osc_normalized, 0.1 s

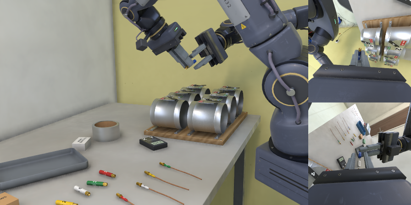R 427 212 261, -36 85 -38, 20 46 86, 26. L 416 247 258, -10 -67 -74, 91 24 -34, 9. Camera -397 713 342, 90 -39 -21, -41 -91 -3

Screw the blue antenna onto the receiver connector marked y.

[-0.007, 0.009, -0.006, 0.000, 0.000, 0.000, 0.53, 0.000, 0.000, 0.000, 0.000, 0.000, 0.000, 1.00]
